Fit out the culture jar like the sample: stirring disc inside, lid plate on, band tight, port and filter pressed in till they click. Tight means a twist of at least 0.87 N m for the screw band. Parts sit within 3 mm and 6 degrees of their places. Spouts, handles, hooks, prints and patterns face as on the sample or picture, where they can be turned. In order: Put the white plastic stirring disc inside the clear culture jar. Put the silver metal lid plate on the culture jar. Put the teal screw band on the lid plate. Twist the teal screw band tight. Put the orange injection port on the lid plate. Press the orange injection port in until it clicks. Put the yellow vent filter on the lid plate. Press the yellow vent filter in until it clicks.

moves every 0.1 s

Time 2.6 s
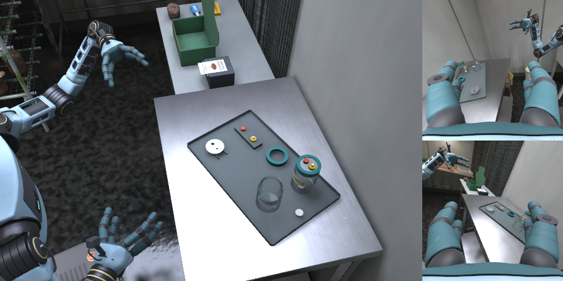C552 R453710355532507595590468472112t519434631i519566631m481566631r481434631e415780304 L431710490552507415416525451112t519566631i519434631m481434631r481566631e357757502

R499499500 L499499500
R499498500 L499497500
R499493500e500493500 L499492500e501493500
R499485499e500486500 L499485499e500485500
R498476499e500477500 L498477499e500477500
R498469499e502470498 L498469499e501471500
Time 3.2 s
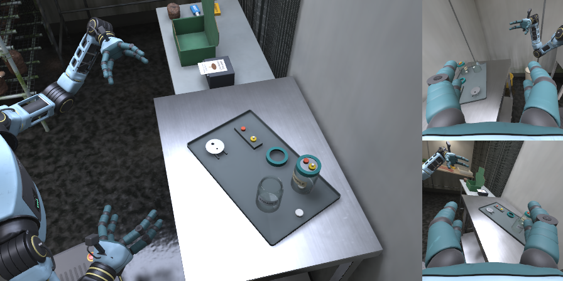C552 R453706355532507595590468472112t519434631i519566631m481566631r481434631e415776304 L431707490552507415416525451112t519566631i519434631m481434631r481566631e357754502

R498467500e502468498 L498467500e502469500
R499467500e502468498 L499466500e502468500
R499469500e501469499 L499469500e501469500
R499470500e500470500 L499470500e500470500
R499469500e500470500 L499470500e500470500
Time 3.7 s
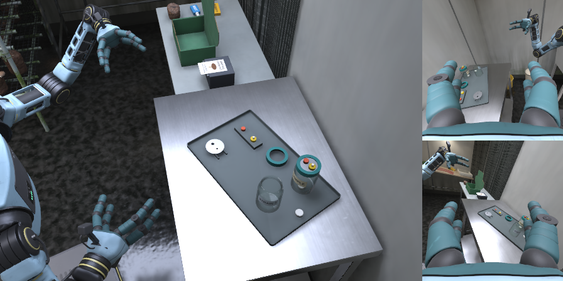C552 R453694355532507595591468472112t519434631i519566631m481566631r481434631e416764303 L431694490552507415416525451112t519566631i519434631m481434631r481566631e357742502

R499470500e500471501 L499470499e500471500
R499470500e500471500 L499470499e501471500
R499471499e500472500 L499471499e501472500
R498472499e499473500 L498473500e500473500
R498472499e499473501 L498473500e500472500
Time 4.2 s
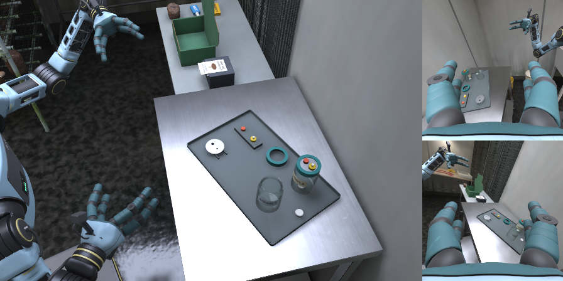C552 R453682355532507595590468472112t519434631i519566631m481566631r481434631e416752303 L431683490552507415416525451112t519566631i519434631m481434631r481566631e357730502

R498475500e497475503 L498475500e499474499
R499480500e496480504 L499480500e499478499
R499488500 L499488499
hold
hold
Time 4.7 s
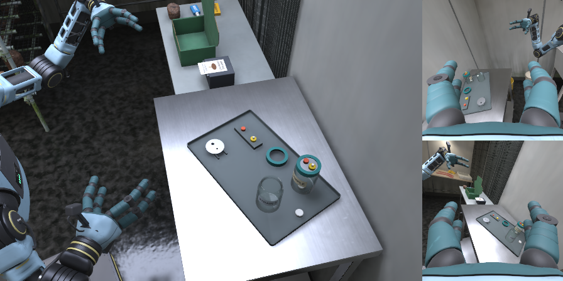C552 R453676355532507595590468472112t519434631i519566631m481566631r481434631e415745304 L431676490552507415416525451112t519566631i519434631m481434631r481566631e357723502

hold
B501500499
B505500493
B513499481
B523499467
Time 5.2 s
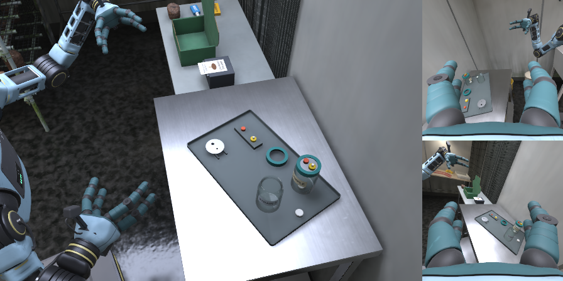C552 R454675353535507593589467469112t519434631i519566631m481566631r481434631e415745303 L436675488549507413415525454112t519566631i519434631m481434631r481566631e361723502

B533498454
B541497443
B548496433
B553495426
B555494422
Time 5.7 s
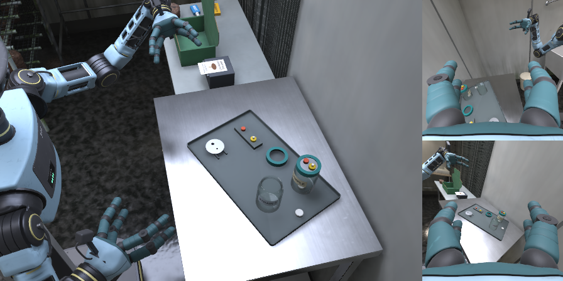C552 R467675336555507583580468450112t519434631i519566631m481566631r481434631e417745297 L480676472528507404407524474112t519566631i519434631m481434631r481566631e405723503

B556494420
B555495421
L497498499 B553495425
B548495432
B542496441
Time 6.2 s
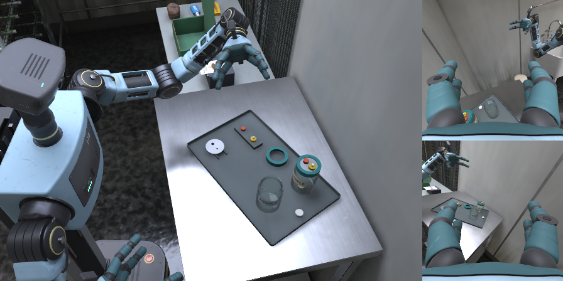C552 R475675314573507568566468432112t519434631i519566631m481566631r481434631e416745288 L520676443504507400403524498112t519566631i519434631m481434631r481566631e461723489

B534498452
B525499465
B515499479
B506499491
hold
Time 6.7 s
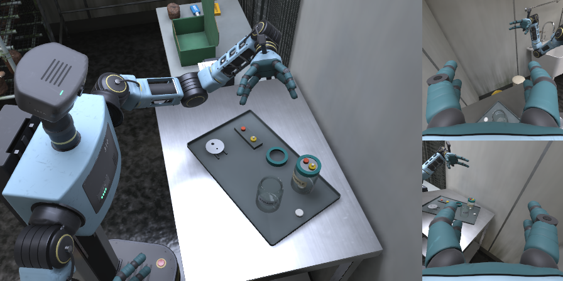C552 R476675304581507559558468425112t519434631i519566631m481566631r481434631e416745284 L536676426493507401403524509112t519566631i519434631m481434631r481566631e482723479

hold
hold
hold
hold
hold
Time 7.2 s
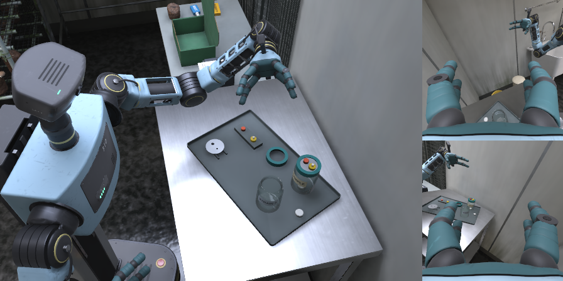C552 R476675304580507559558468425112t519434631i519566631m481566631r481434631e415745284 L535676426493507401403524509112t519566631i519434631m481434631r481566631e482723479

hold
R499502506505496503500 L498500500t500498500i500503500m500503500r500497500
R502505512511492506500 L500502499500499500500t500494502i500509503m500509503r500491503
R505509520518487511500 L503505497501499501500t500478505i500534506m500534506r500466506
R506512525524483515500 L504507496501498501500t500496500i500504500m500504500r500496500
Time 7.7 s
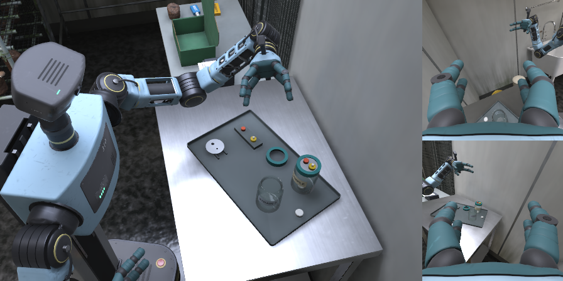C552 R477677308575505566566481427112t519434631i519566631m481566631r481434631e416746285 L536677426494508400403524508087t519554635i519450635m481450635r481550635e482723479

R505514531531476522500 L505509495502498501500t500501498i500497497m500497497r500503497
R504515536537470530500 L506511494502497502500t500506496i500489495m500489495r500511495
R502514536539466537500 L507514493503496502500t500500498i500496497m500496497r500504497
R500512535539464543500 L509516491504495503500t500497499i500502499m500502499r500498499
R499509530536463547500 L510518490505493503500t500495500i500504500m500504500r500496500
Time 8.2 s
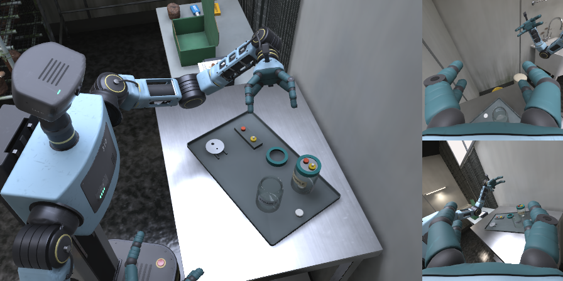C552 R478682322542491590583544466112t519434631i519566631m481566631r481434631e416750290 L539682423498511401402521504095t519556631i519444631m481444631r481556631e481724479

R497506526533462550500 L511519489505492504500t500495500i500505500m500505500r500495500
R497503522529462553500 L511521488506491505500t500494500i500505500m500505500r500495500
R498501519525462554500 L512522488507490505500t500495500i500510500m500510500r500490500
R499500516521462556500 L512522487507490505500t500494500i500505500m500505500r500495500
R501499515517462557500 L513523487508489506500t500494500i500505500m500505500r500495500
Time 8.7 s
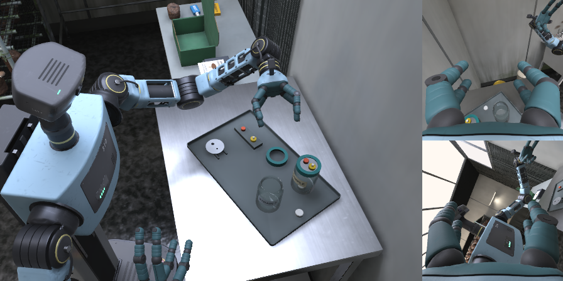C552 R477683330508473596540589522112t519434631i519566631m481566631r481434631e417749288 L544690418508519402401515495080t519548631i519453631m481453631r481547631e480727479

R503499514514461558500 L513523487508488506500t500495500i500504500m500504500r500496500
R505499514511461559500 L513523487508488507500t500495500i500505500m500505500r500495500
R508499514508462560500 L513523487509487507500t500494500i500505500m500505500r500495500
R510500515506462560500 L513523487509487507500t500495500i500505500m500505500r500495500
R514501516503463560500 L512523487509487507500t500495500i500505500m500505500r500495500
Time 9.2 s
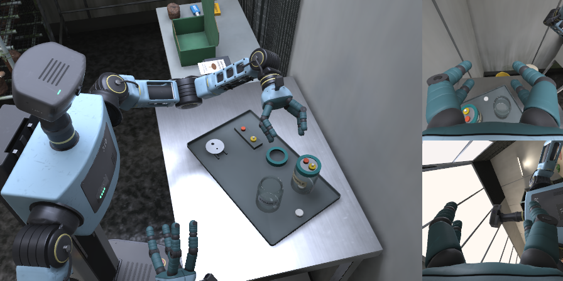C552 R480682336487453587441575531112t519434631i519566631m481566631r481434631e418744283 L551700413523533408403507478064t519539631i519459631m481459631r481541631e479728480

R516504519502463560500 L512523487509487507500t500495500i500510500m500510500r500490500
R519507521500463561500 L512523487509487507500t500495500i500505500m500505500r500495500
R521510524498464561500 L513523487510487507500t500495500i500505500m500505500r500495500
R523513527497464561500 L513523487510486507500t500495500i500505500m500505500r500495500
R524516529496465561500 L513523487510486507500t500495500i500505500m500505500r500495500
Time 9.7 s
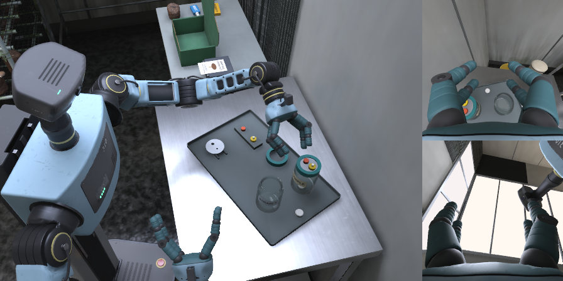C552 R488685344488442580401504488112t519434631i519566631m481566631r481434631e423738280 L556710407534547419407501462049t519532631i519467631m481467631r481533631e480727479

R526521532495467562500 L512524487509486507500t500495500i500505500m500505500r500495500
R528526535494468563500 L512524486509487506500t500496500i500505500m500505500r500495500e507499487
R530532538494470564500 L512524487509487506500t500488497i500519495m500519495r500481495
R530537540493472564500 L512524487509488506500t500499500i500503500m500503500r500497500
R531543541493474565500 L512524487508488507500
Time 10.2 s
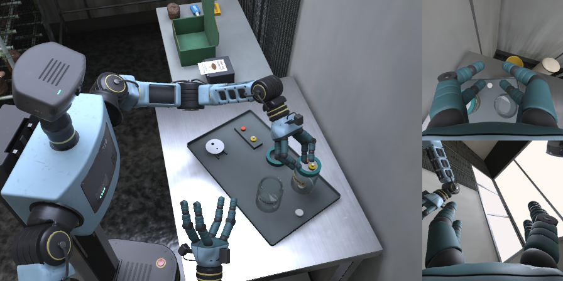C552 R500697358504443582445430454112t519434631i519566631m481566631r481434631e429735279 L562720402543560432416499446029t519524630i519478630m481478630r481522630e482726475

R532549542493476566500 L512524487508488506500
R534555543493479567500 L512524487508488506500
R534561543493482568500 L512524488508489506500
R535566541493486568500 L511524488507490505500
R535570539493490568500 L510523489507491505500
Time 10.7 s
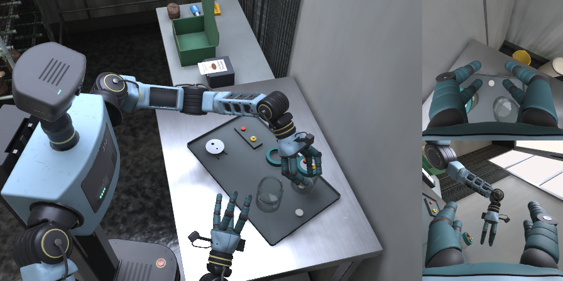C552 R515720374524463590535417456112t519434631i519566631m481566631r481434631e437733281 L567730397546570445425499434038t519527631i519474631m481474631r481526631e485725469

R536573536493494566500 L509522490506492504500
R535574532493498565500 L508520491505493503500
R534573527494502561500 L507519493504494503500
R533568522494506556500 L505516494503495502500
R528558517494508547500 L504514496503496502500
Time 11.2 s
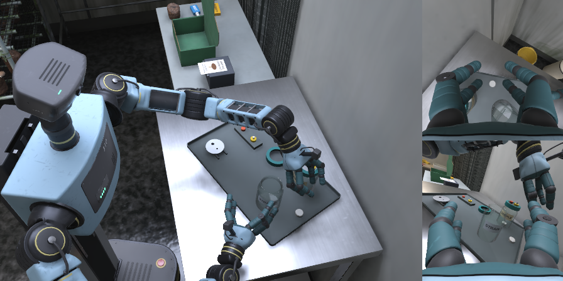C552 R529749386540497591587469461112t519434631i519566631m481566631r481434631e449729287 L571738394547575454431499428038t519527631i519473631m481473631r481526631e487724463

R524547512495508538500 L502512497
R519536509496508529500 L501509498501498501500
R515528506497507522500 L500507499
R509518504497505514500 L499504500501499500500
L499502500
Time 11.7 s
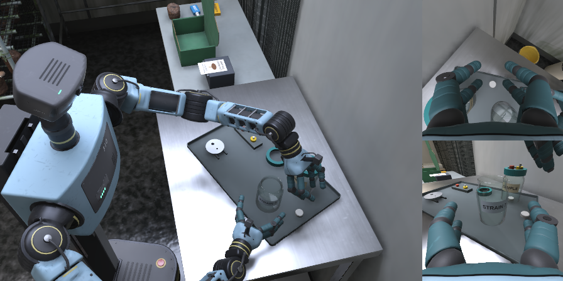C552 R536763388546515588589498454112t519434631i519566631m481566631r481434631e457726293 L571742394547576456432500426038t519527631i519473631m481473631r481526631e487724461

R501503500499501503500
L499499500500500500500
hold
hold
R501500506t500502501i500497501m500497501r500503501
R504501512t500506502i500491503m500491503r500509503
